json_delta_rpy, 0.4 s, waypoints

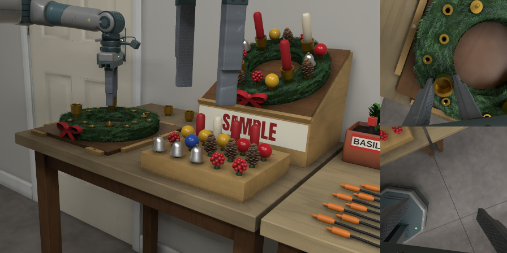R 456 -393 269, 0 0 -100, 0 -100 0, 128. L 499 428 78, -1 0 -100, -45 -89 0, 35. Base. Camera 230 -881 358, 38 89 -26, 92 -39 4

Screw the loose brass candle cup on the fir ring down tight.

{"right": {"position": {"x": -0.2, "y": 0.3, "z": 0.2}}, "left": {"position": {"x": 0.0, "y": 0.2, "z": -0.3}, "rotation": {"roll": 0.0, "pitch": 0.1, "yaw": -0.3}, "grip": 0.36}, "base": {"forward": -0.2, "left": 0.0, "turn_left": 0.0}}
